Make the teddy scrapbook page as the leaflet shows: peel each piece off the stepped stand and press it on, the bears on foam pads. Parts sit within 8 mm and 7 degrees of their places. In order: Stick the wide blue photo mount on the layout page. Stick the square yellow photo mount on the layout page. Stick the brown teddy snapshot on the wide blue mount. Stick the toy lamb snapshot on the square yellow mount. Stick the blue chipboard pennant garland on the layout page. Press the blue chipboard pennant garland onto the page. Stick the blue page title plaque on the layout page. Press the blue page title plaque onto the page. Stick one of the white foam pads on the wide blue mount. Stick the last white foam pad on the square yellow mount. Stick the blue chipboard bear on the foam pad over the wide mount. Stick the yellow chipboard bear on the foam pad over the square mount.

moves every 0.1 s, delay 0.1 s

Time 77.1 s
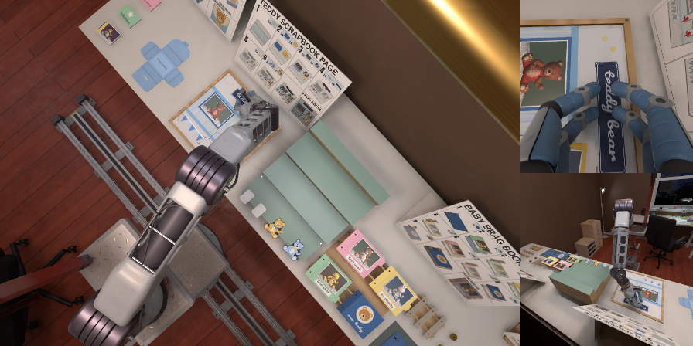C586 R479794343466582546577496564012t518486647i518514646m482514646r482484647e464673262

Rt500499500i500502500m500502501r500501500
R498503499499500501500t500495500i500506500m500506501r500496500
R497503498498500502500t500492500i500509500m500511501r500491500
R496503497497500504500m500513501r500492500
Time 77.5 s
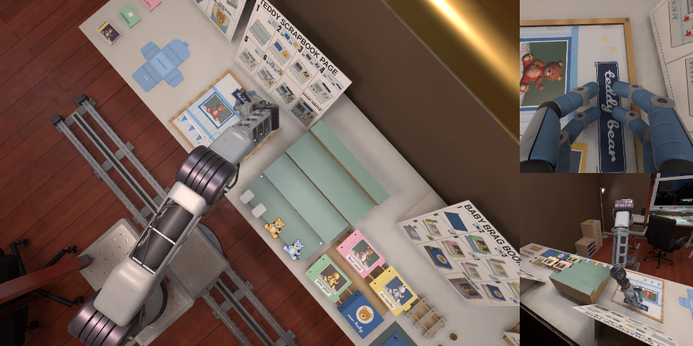C586 R478794343465582545577497564021t518481647i518518646m482516646r482481647e464673262

R495503496496500506500m500513501r500495500
R496504497496500505500m500511501r500499500
R497505497497500503500m500509502
Rm500508502
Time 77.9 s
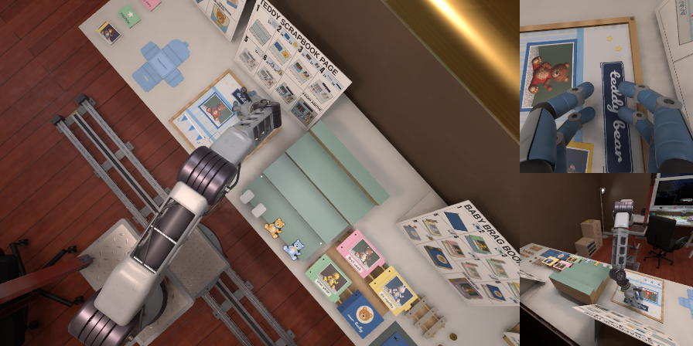C586 R477794342461582542577504564030t518477647i518523647m482524645r482477647e465675262

hold
Rm500506503
hold
R499505499
R497500500499500502500m500506503
R494494503498500503500
R487493509498500503500m500505503
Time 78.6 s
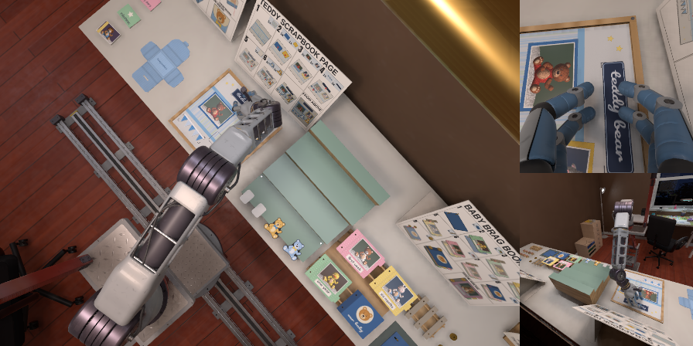C586 R477793342459582541577506564030t518477647i518523647m482526647r482477647e465675262

R482495515m500499500
R479500516m500495499
R480503516m500494498
R486507511
